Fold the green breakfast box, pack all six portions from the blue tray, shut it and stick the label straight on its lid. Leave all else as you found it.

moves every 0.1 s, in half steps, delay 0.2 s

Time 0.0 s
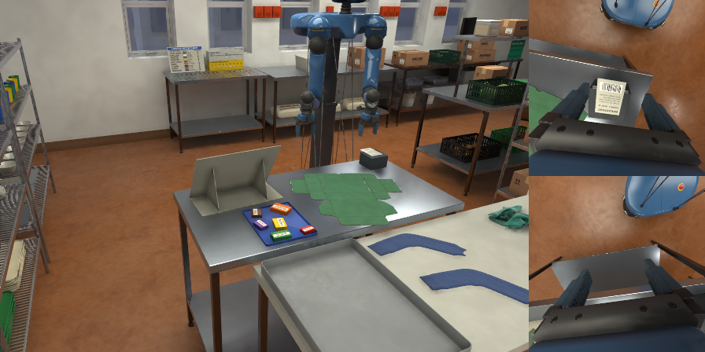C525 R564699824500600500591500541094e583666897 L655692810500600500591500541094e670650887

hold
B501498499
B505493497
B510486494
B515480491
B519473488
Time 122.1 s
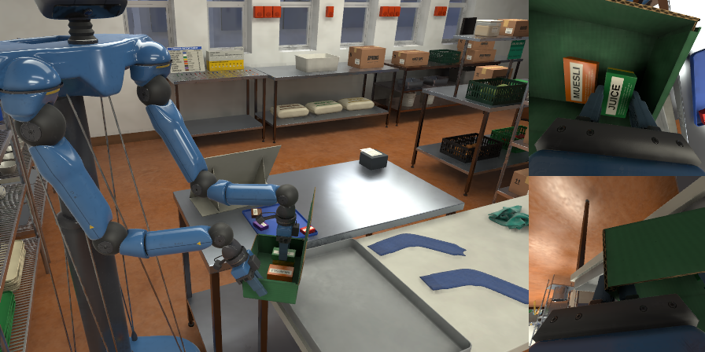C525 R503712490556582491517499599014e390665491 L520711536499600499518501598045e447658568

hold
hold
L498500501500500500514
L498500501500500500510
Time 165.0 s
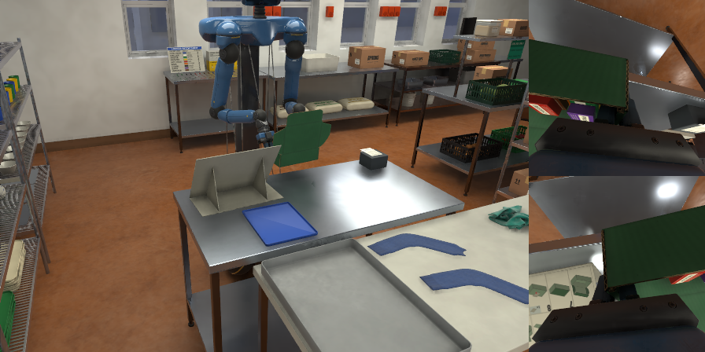C525 R515707757529582451588497547014e429666832 L567708788522589459587500548013e542667891

B535551501
B533547501
B529542500
B525536500
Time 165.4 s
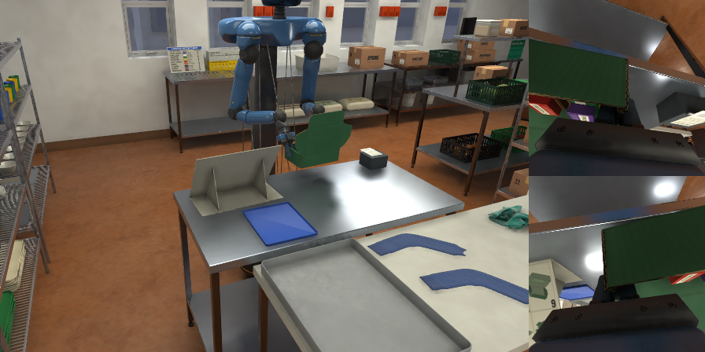C525 R543707754529582451588497547014e457666829 L595708786523589459587500549013e570667889

B519528500
B514520500
B507511500
hold
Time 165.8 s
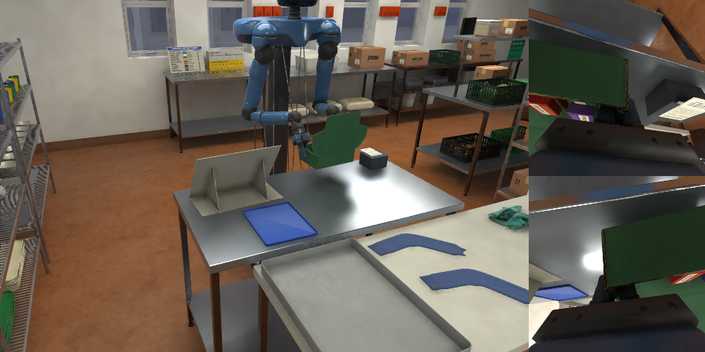C525 R561707753529582451588497547014e477666828 L614708784522589460587500549013e590667887

hold
hold
hold
hold
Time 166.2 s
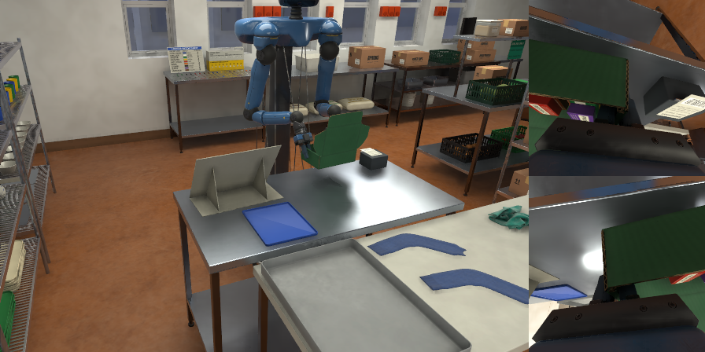C525 R562707753529582451588497547014e481666827 L615708784523589459587500549013e593667887

hold
R511504490502500499500 L511506490500500500500
R514508479 L514510479
R514510475 L516510474
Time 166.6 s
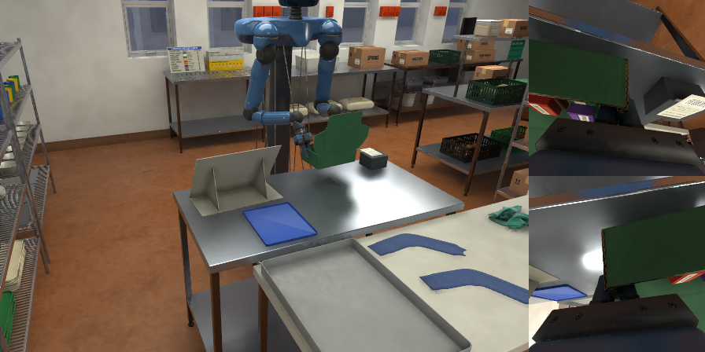C525 R563707752529582451588497547014e480666827 L615708784522589460587500549013e593667887

R517512471 L517510471
R526516462 L524516463
R534518456 L533522454
R537520452 L537522450
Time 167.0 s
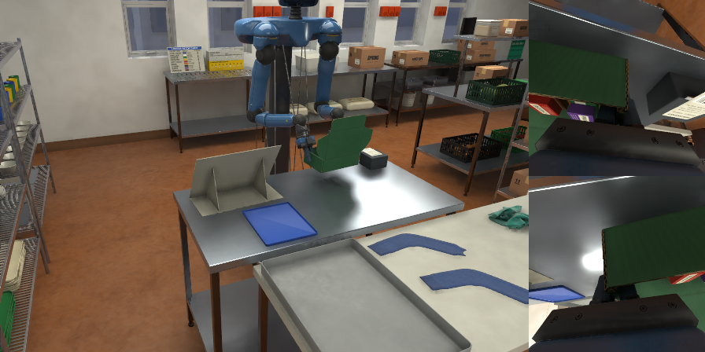C525 R567710746529583452588497548014e486668824 L619711778522589460587500549013e593669881

R537522452 L535524453
R526528462 L526528462
R517532476 L515534477
R507532492 L506534490
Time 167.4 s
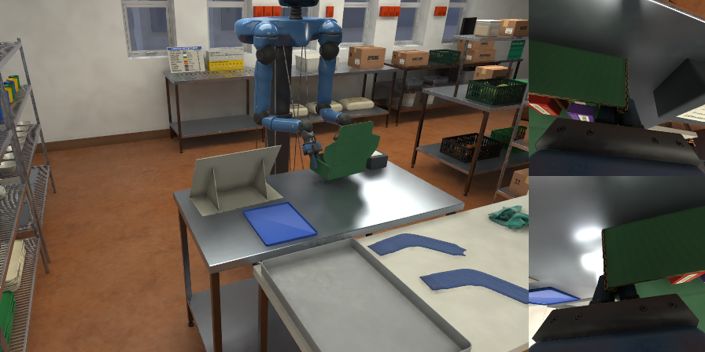C525 R575716735529583452588497548014e496670817 L627717767522589460587500549013e595670869

R500528500 L500530500
R499522503 L499522503
R501516502 L499516503
R501508502 L500508500
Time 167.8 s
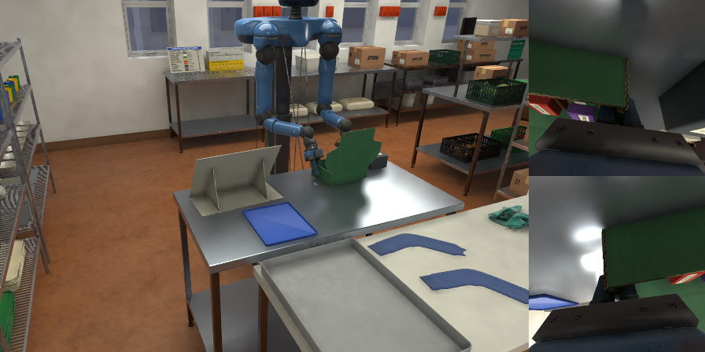C525 R576723733529583451588497548014e499670815 L628724765522589460587500549013e595670866

L499506503
hold
hold
R501504502503500501514 L498504501501500502515
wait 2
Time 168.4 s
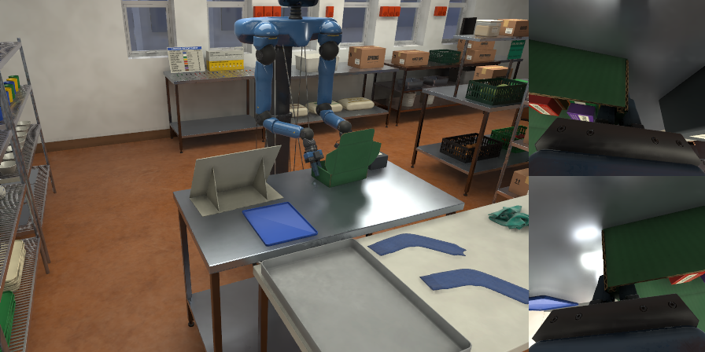C525 R576724733529582451588497548014e499670815 L628725765523588459587500549013e595670866

hold
hold
hold
R492480511 L496480509
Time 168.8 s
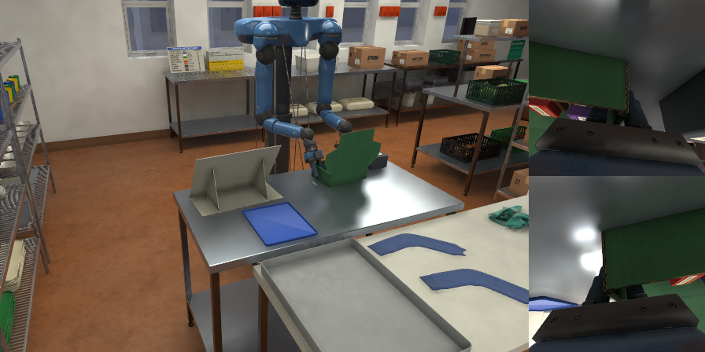C525 R576725733529582451588497548028e499670814 L628726765523588459587500549028e595670866

R481448530 L487446527
R473426545502498504500 L480420539499500498500
R471418548508496512500 L478410540496500497500
R478434536511498512500 L482430531496500497500
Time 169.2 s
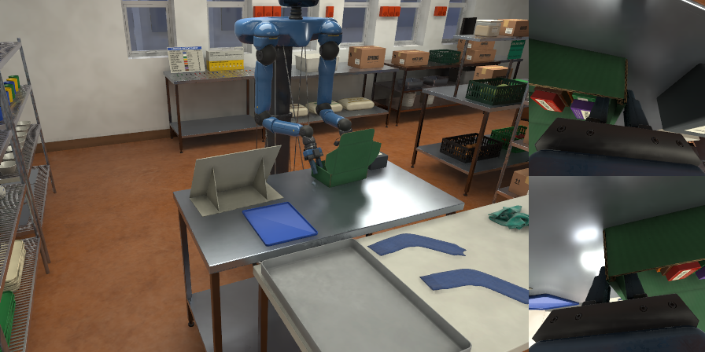C525 R575720736529583452588497548028e497670817 L627721767522588459587500549028e595670869

R491470513 L494468514
R500496500
L501502497500500500500
hold
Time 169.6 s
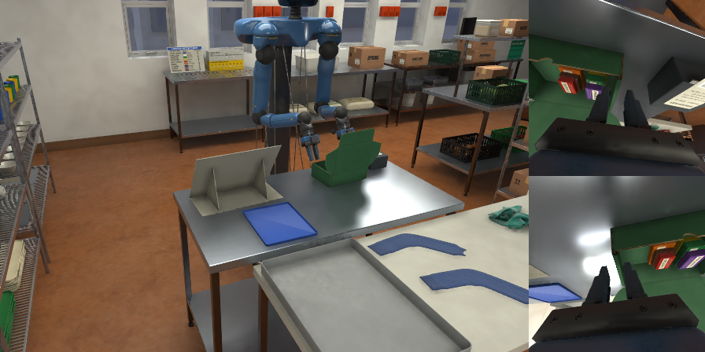C525 R570706744525586456587500549028e494669818 L623706774524587457587500549028e593669876

R498498501
hold
hold
R498498501 L498500501
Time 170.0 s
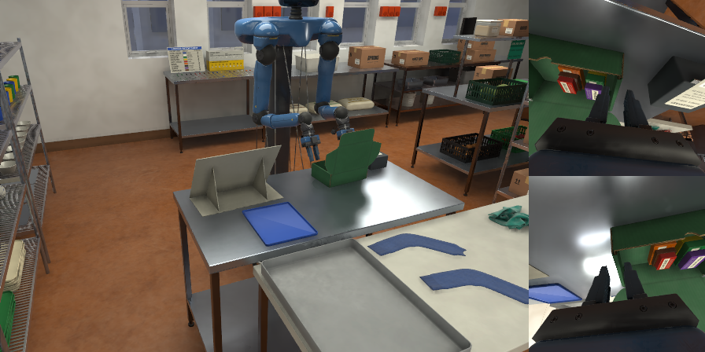C525 R570707743524587456587500549028e494669818 L624707773524587457587500549028e593669876

L498500501
hold
hold
hold
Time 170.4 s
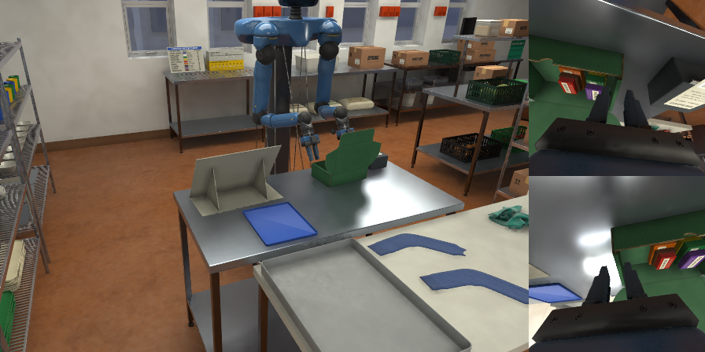C525 R570706743524587456587500549028e494669818 L623707774524587457587500549028e593669876

R495486485498480510505 L514468484486514521508
R489472470498462519500 L530436467471530541500
R490466462498456523500 L542422459471530553500
R491468460497454526500 L543420456475526562500
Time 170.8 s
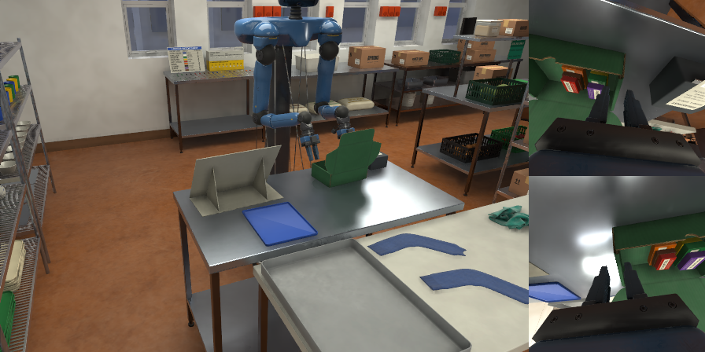C525 R569705742524587457584503554028e495670818 L624704772516586452589508545028e593669875

R490468458497454526505 L539430458493512571500
R490466458496454524497 L536444464515496575500
R494466456496452515500 L529456470532488576500
R499468453499450507500 L524466472540484574500
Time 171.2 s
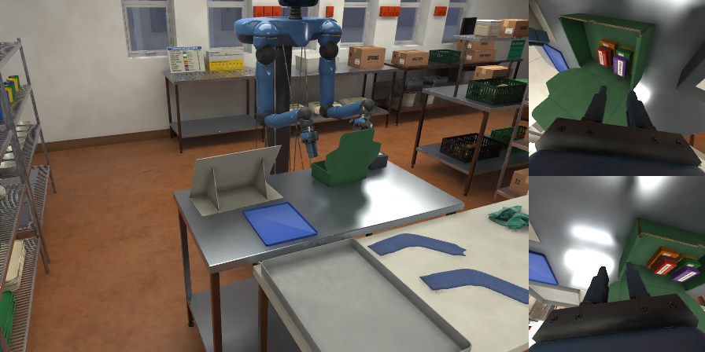C525 R567698734522591464558518579033e503670811 L633687764469574440580554525036e602669857

R503468452499450498500 L522470473544482570500
R509468451500450491500 L522470473544482570500
R513472451504452485500 L525470474544482570500
R517474449505452479500 L528470470546482569500
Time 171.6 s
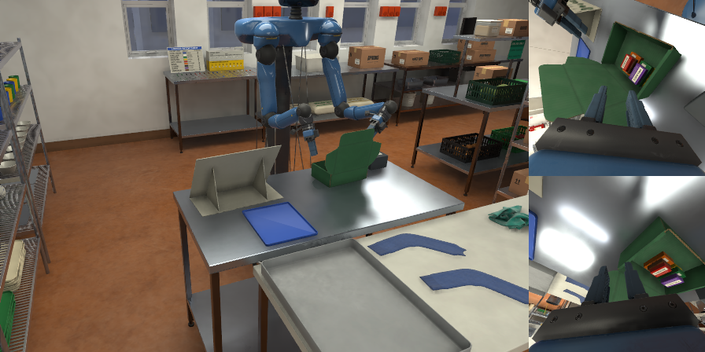C525 R567691723529591472523522595030e509669801 L639679757436561453536578551036e622662839

R517474449506452477500 L529468470546482569500
R517472449506454477500 L528468470546480569500
R515474454507456479500 L527468469546480569500
R516478461511458481500 L526468467545482567500
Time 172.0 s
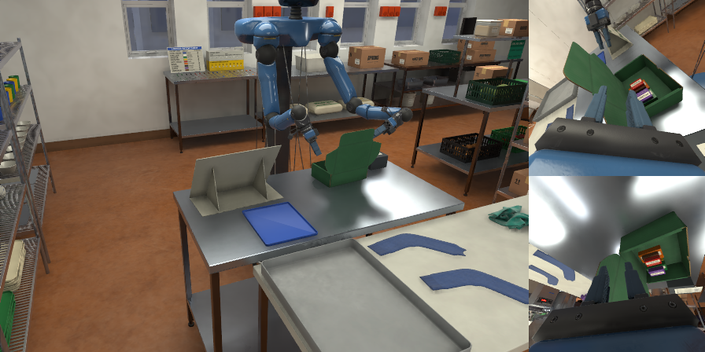C525 R570685712550586490489517598030e513665786 L645672751415534460488561578036e636652828

R518482464514462484500 L506474459551484562500
R517486467516464487500 L481484449558486553500
R510492479512476492500 L478492462541492533500
R503496492 L491498487515498512500
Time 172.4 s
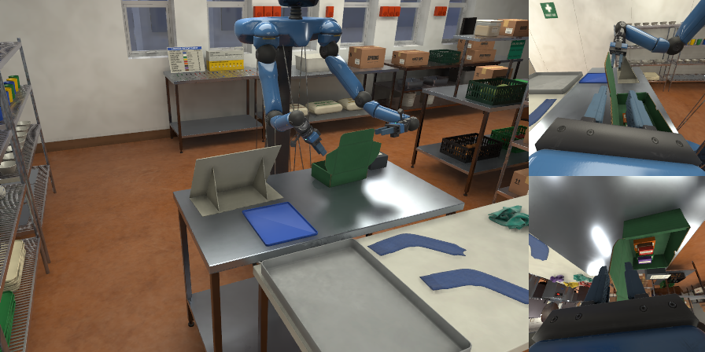C525 R574680703561578515461513591030e516656767 L650665743411505454455514588036e645641821

hold
hold
R500498504
hold
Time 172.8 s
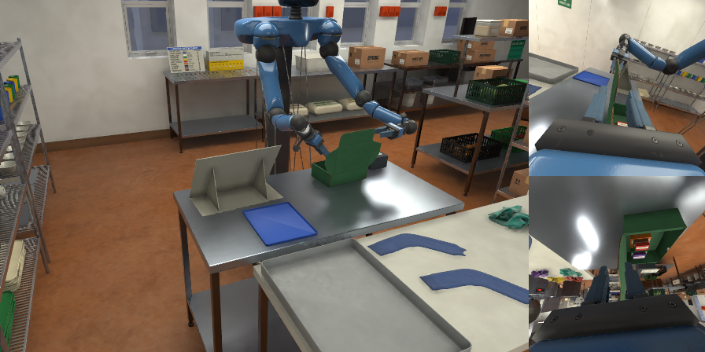C525 R576679699562574526451510587030e517651759 L647665737412499452452490587036e644640819

L499502498
L500502496
hold
hold
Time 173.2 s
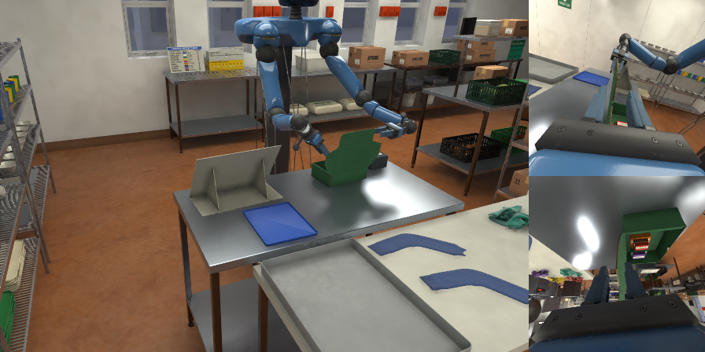C525 R576679700562574526452510587030e517651760 L647665738412499452452491587036e644640819

hold
R510514506511502504500 L477498485
R521530510521502510500 L455496469
R521532510516500510500 L456498471499502498500
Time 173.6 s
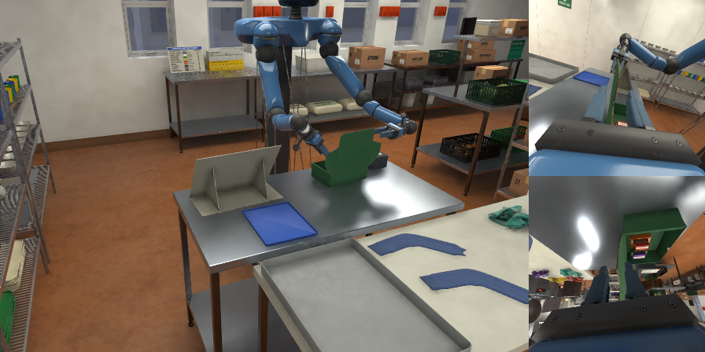C525 R576679700562574526452510587030e517651760 L647665737412500452452491587036e644640818

R516526510510500506500 L468500480
R511514508 L484500490
hold
hold
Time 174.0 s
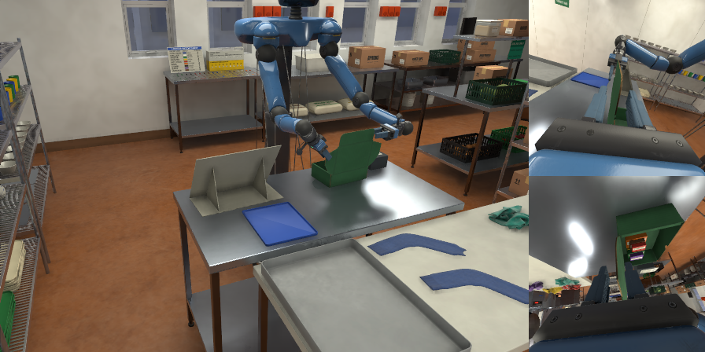C525 R580685702557574534452497588030e520649757 L639665732412500453453491588036e639642817

hold
hold
hold
R501502497
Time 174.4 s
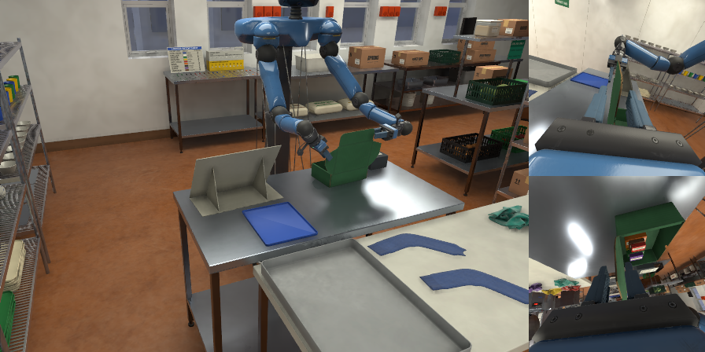C525 R580686703557575534452496588030e521649757 L638664732412500453453492588036e639642816

R501502497
hold
hold
R500500500500500500470 L498498501500500500464
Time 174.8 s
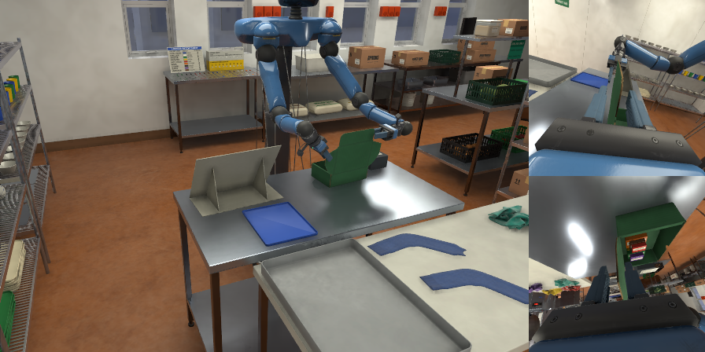C525 R580686702557574534452496588030e521649757 L638665731412500453453491588036e639642816

hold
hold
hold
hold
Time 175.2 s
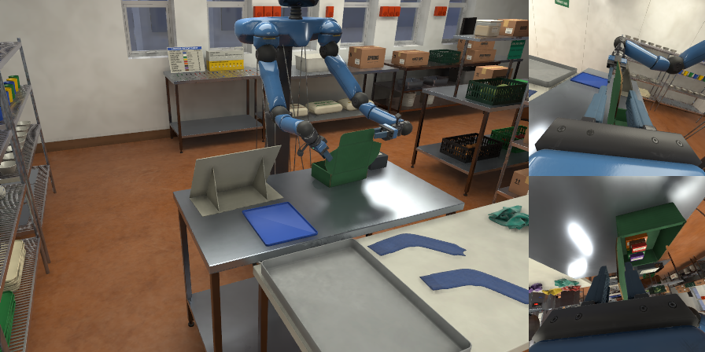C525 R581686702557574534452496588030e521649757 L638664731412500453453491588036e639642817

hold
hold
R500500500
hold
